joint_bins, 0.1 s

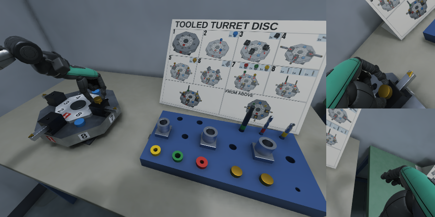R joints 116 87 -56 118 84 -112 48, 372 -401 306, 0 1 -100, 90 -43 0, 96, tips 15 -12 123, 21 106 124, 4 106 125, -13 107 122, -28 104 102. L joints 88 95 -70 115 92 -61 5, 469 387 103, 1 0 -100, -96 27 -1, 8, tips 6 -30 125, 27 -61 126, 6 -45 69, -10 -42 62, -21 -40 57. Torso joints 219. Base. Head 17 32. Camera 153 26 384, 72 25 -65, 29 -96 -5

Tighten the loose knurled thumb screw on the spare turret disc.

128 128 128 128 128 128 128 255 128 128 128 128 128 128 128 128 128 128 128 128 128 128 128 128 128 128 128 128 128 128 0 123 137 130 133 121 131 128 128 128 128 128 128 128 128 128 128 128 128 128 128 128
